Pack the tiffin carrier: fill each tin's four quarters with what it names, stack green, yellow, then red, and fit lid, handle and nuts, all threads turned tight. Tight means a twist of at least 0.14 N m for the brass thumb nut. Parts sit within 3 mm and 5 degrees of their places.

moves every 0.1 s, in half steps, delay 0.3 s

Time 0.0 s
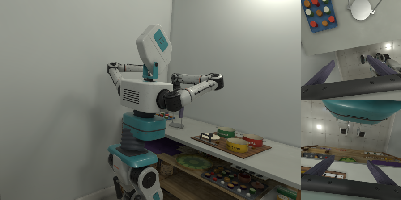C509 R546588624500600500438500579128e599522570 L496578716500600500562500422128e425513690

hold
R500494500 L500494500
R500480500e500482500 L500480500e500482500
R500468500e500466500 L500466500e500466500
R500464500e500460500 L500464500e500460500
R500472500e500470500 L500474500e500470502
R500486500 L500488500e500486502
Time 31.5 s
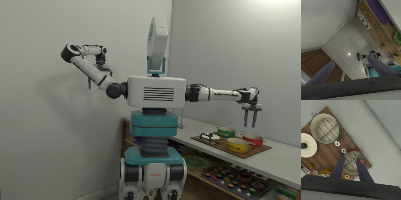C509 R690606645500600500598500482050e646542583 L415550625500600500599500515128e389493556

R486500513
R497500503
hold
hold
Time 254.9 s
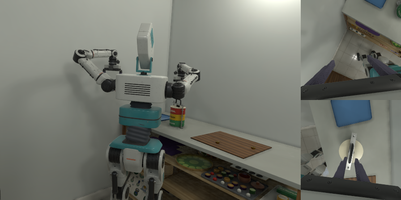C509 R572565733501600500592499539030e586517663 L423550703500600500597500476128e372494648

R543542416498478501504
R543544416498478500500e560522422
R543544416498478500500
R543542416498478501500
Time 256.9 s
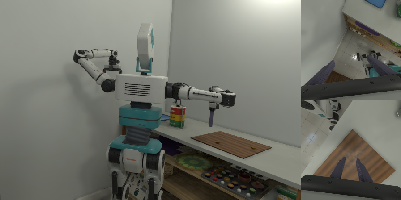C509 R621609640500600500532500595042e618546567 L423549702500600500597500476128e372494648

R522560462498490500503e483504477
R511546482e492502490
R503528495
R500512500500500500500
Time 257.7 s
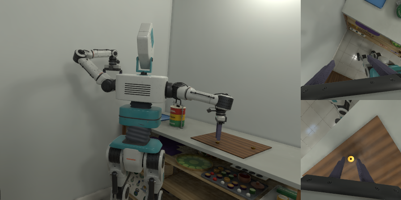C509 R629627624500600500517500598045e609549553 L423549702500600500597500476128e372494648

R502510500
R502520500
R502524499
R500524500
R500522500
R500518500
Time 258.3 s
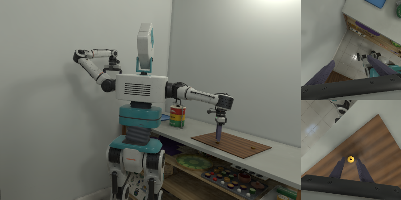C509 R630630624500600500517500598045e609549553 L423549702500600500597500476128e372494648

R500510500
hold
R500500500
R500500500500500500460
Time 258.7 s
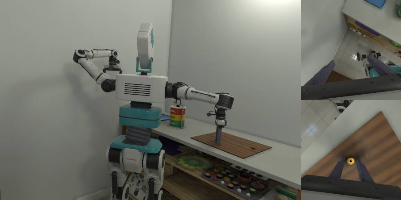C509 R630634624500600500517500598045e610549554 L423549702500600500597500476128e372494648

R500500500500500500460
R500500500500500500460
hold
R500500500500500500461
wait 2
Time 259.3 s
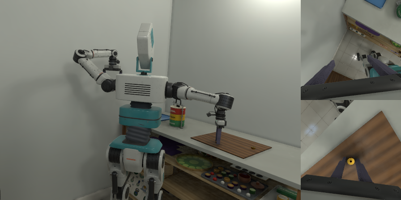C509 R630634624500600500518500598028e610549554 L423549702500600500597500476128e372494648

hold
R500480500
R499458504500498500500e495508495
R489442520500492500500
R477434542500488500500
R467438558498482500500
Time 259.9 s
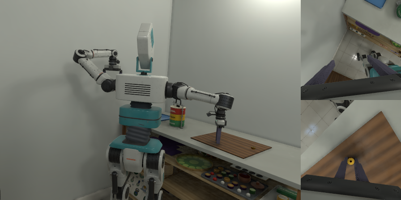C509 R630633624500600500517500598026e609548554 L423549703500600500597500476128e372494648

R460446571500476500500
R456450578500474502500
R454452579500476502500
R456454580502476500500
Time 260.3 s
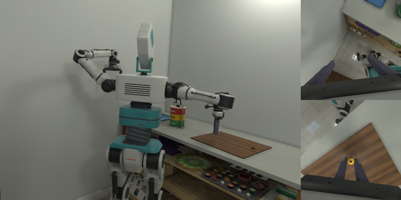C509 R626621631500600500511500599026e613548558 L423549702500600500597500476128e372494648

R456454578502474500500
R456454578500474500500
R456454580500476500500
R456454580501476502500
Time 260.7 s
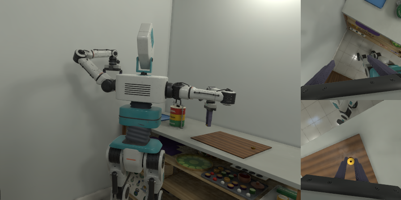C509 R615608650500600500489500599026e621544575 L423549703500600500597500476128e372494648

R456454578501474502500e501464589
R456454578500474500500e497462590
R458452580500474498500e490468590
R456456580502474500500e482468588
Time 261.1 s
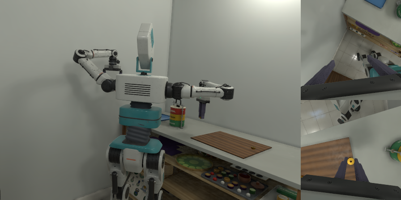C509 R605598668500600499470501595026e625538595 L423550703500600500597500476128e372494648

R456456578502476500500
R456454578502476500500
R456454580502474500500
R456454580500474500500
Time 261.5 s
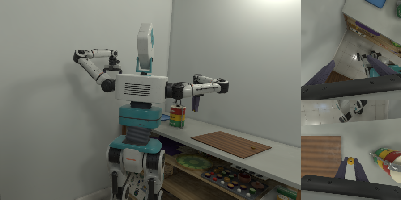C509 R597589683500600499453501588026e623530616 L423549703500600500597500476128e372494648

R456458578500476500500
R459474576502476499500
R462494569502478499500
R474516545502486500500
